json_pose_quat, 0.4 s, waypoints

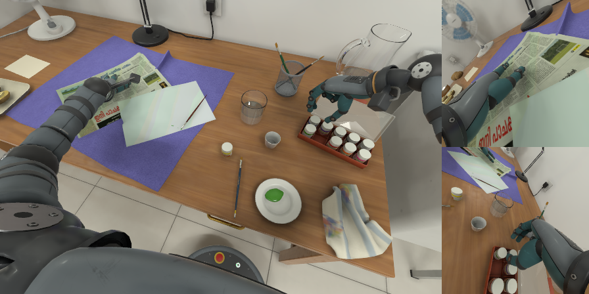R 557 -117 864, 0 6 -100, 53 84 6, 37, tips 15 21 124, 24 72 125, 6 72 125, -10 40 66, -21 39 59. L 508 550 735, 13 9 -99, -67 -72 -16, 49, tips 69 -88 86, 34 -146 93, 6 -157 98, -23 -148 93, -49 -124 82. Camera 120 24 1280, 50 17 -85, 32 -95 0
{"right": {"position": [0.557, -0.117, 0.864], "rotation": [0.008, -0.278, -0.960, -0.031], "gripper": 0.037, "thumb": [0.015, 0.021, 0.124], "index": [0.024, 0.072, 0.125], "middle": [0.006, 0.072, 0.125], "ring": [-0.010, 0.040, 0.066], "little": [-0.021, 0.039, 0.059]}, "left": {"position": [0.508, 0.550, 0.735], "rotation": [0.067, -0.927, 0.367, -0.046], "gripper": 0.049, "thumb": [0.069, -0.088, 0.086], "index": [0.034, -0.146, 0.093], "middle": [0.006, -0.157, 0.098], "ring": [-0.023, -0.148, 0.093], "little": [-0.049, -0.124, 0.082]}}

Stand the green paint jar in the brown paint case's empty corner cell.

{"right": {"index": [0.025, 0.073, 0.125], "ring": [-0.010, 0.041, 0.065], "little": [-0.021, 0.040, 0.059]}, "left": {"position": [0.516, 0.541, 0.732], "rotation": [0.074, -0.966, 0.246, -0.035], "thumb": [0.069, -0.087, 0.087]}}
